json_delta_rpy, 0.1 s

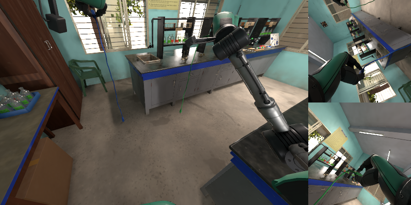R 580 -331 505, 79 -39 -47, 44 -16 88, 0, tips 16 36 124, 17 57 125, 7 45 63, -11 43 56, -22 42 51. L 587 128 571, 88 32 -34, -34 94 0, 1, tips 15 -35 124, 16 -58 125, 7 -45 64, -10 -42 57, -22 -42 52. Base. Head -8 38. Camera 97 -12 558, 77 -11 -63, -14 -99 0

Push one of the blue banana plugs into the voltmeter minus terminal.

{"left": {"grip": 0.00}, "base": {"forward": 5.0, "left": 1.3, "turn_left": -0.1}}
